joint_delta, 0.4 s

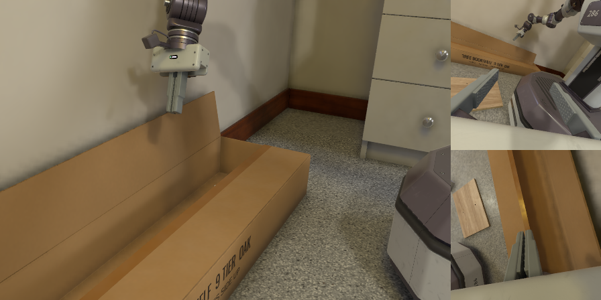R joints -64 66 60 63 -68 20 -134, 218 -700 320, 47 15 -87, -1 -99 -17, 2. L joints 64 52 -111 94 -10 62 -135, 349 103 360, -35 -93 -7, -93 34 16, 104. Torso joints 199. Camera 991 -233 617, -84 -38 -38, -43 90 4

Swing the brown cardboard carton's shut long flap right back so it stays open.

R490502507505501503507504 L539537515567488480538500 T458
